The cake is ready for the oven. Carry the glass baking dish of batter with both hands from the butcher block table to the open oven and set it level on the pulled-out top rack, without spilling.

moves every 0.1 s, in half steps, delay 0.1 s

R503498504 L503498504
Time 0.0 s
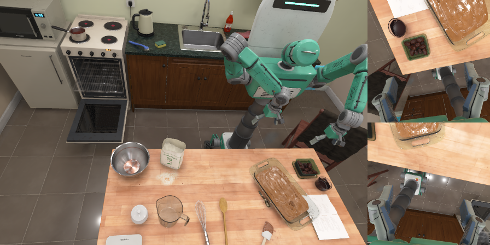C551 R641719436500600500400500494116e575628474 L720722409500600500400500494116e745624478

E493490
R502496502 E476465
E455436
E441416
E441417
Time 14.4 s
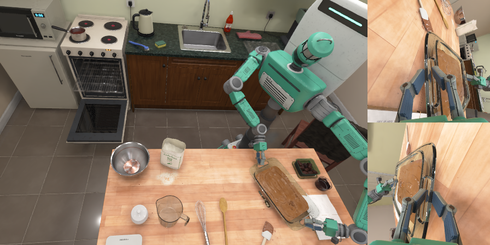C551 R657785408505551414483585549013e607719515 L700785321417546531467414539015e756703367

hold
R499492506 L505484505
R499482506e503492493 L505474505e513490504
R501466506e501470492 L503458506e502476500
R501448508e504468487 L501442506e490460498
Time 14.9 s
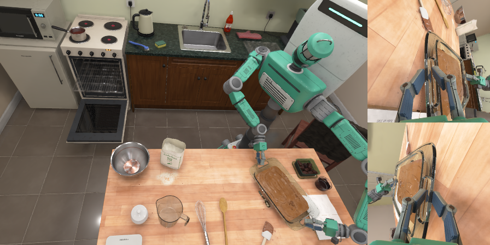C551 R657785407506551414483585550013e606719515 L700785320417546532467414538015e758702368

R502440510500502500500e502452490 L501432508e483454497
R502432512e502446488 L505422507
R506416501 L510404496
R515406490 L516394483
R527422476e534468470 L526412470
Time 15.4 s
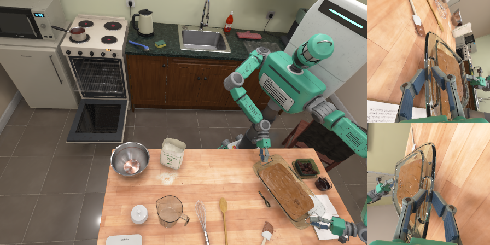C551 R658769406506552415483585550013e606703513 L702769319417546531466414537015e752684368

R535450466e540512470 L534442460
R532472469e533554479 L531468463
R521482481500502500500e525572490 L522478474498500500500
R508486497e519554493 L511480492
Re511514494
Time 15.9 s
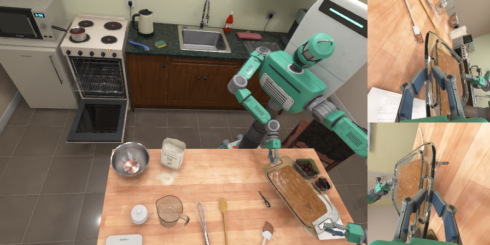C551 R665762397505552415483585551013e611713510 L708762309418546533467413537015e753690367

hold
hold
L502476512 B500499499
L502476514496498499500 B499497494
L502476516 B497493487
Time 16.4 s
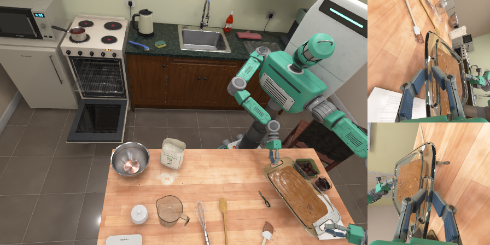C551 R665762397505552415483585551013e611715512 L708762309418546534467413537015e752689367

L499474518 B495487478
B493481469
L494470524 B492476460
L495470526 B490473452
L496472524496502501500 B488469445
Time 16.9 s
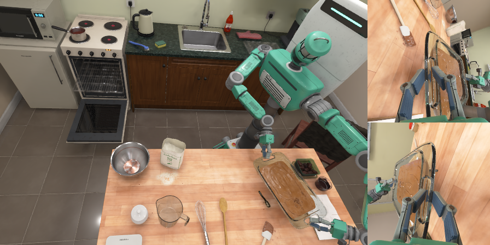C551 R653762409497552415488585552013e609715529 L687762318421546541470413540015e737687371

B486465439
L504478518 B485462434
B483460429
B482458424
B481456421
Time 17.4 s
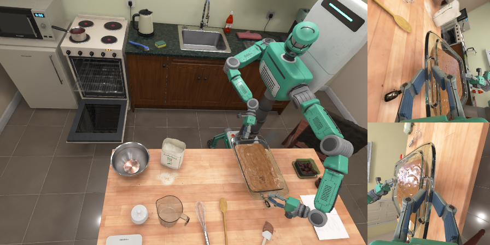C551 R627761445477552418501585553013e613715572 L639761349433546558481414547015e700686388

B481455420
R507488507 B481455420
B481455419
B481455420
B482457423
